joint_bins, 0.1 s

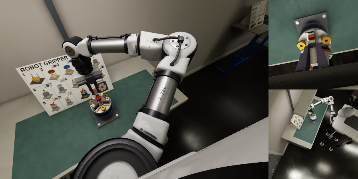R joints 54 109 -89 115 116 -90 50, 634 35 1032, -19 -4 -98, 18 -98 0, 16. Torso joints 686. Base. Head -21 51. Camera 241 -27 1472, 59 -22 -78, -36 -93 0

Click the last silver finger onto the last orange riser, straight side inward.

128 128 128 128 128 128 128 3 128 128 128 128 128 128
